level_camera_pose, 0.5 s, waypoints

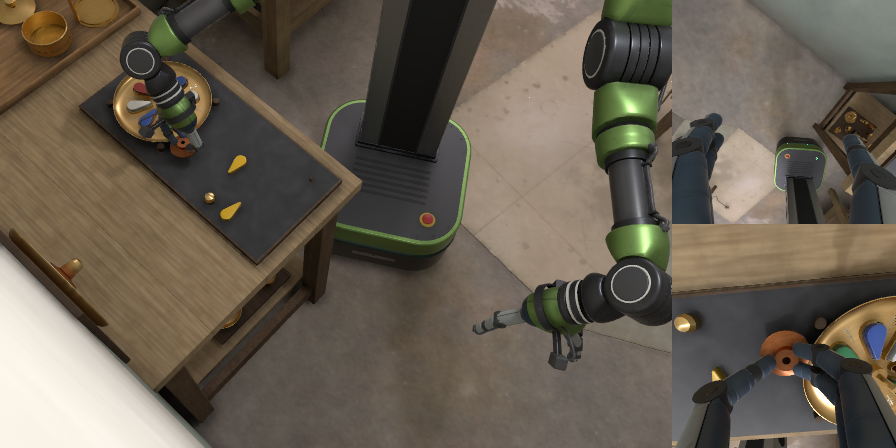R -244 1198 724, -2 100 0, -75 -1 66, 17, tips 0 -17 143, 12 18 145, -12 16 145. L 368 972 252, -2 100 -8, -98 0 21, 126, tips 0 75 145, 12 -74 147, -12 -74 147. Base. Camera 1264, 6 91 41, 100 -7 0
R439799431498600500425499566017t500500500i500500500m500500500 L592743313498600492402500521126t500500500i500500500m500500500 B500500500

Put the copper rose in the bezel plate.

R424795461498600503442496582002t500511496i500490497m500492498
